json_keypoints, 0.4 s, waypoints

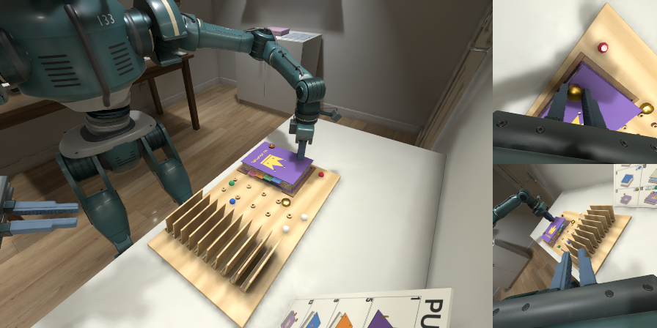R 415 -164 236, 26 87 -42, 80 -43 -41, 12. L 436 420 69, 0 0 -100, 58 -81 0, 24. Base. Camera 777 -105 522, -59 50 -63, 66 75 -2
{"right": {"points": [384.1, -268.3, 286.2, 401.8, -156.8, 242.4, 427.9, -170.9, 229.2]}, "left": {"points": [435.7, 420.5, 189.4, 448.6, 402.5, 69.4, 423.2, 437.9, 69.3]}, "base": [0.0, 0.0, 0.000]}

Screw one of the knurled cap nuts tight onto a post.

{"right": {"points": [384.1, -268.3, 286.3, 401.8, -156.9, 242.5, 427.9, -170.9, 229.3]}, "left": {"points": [435.1, 419.8, 189.3, 433.2, 410.4, 69.3, 438.5, 429.7, 69.3]}, "base": [0.0, -0.1, 0.000]}
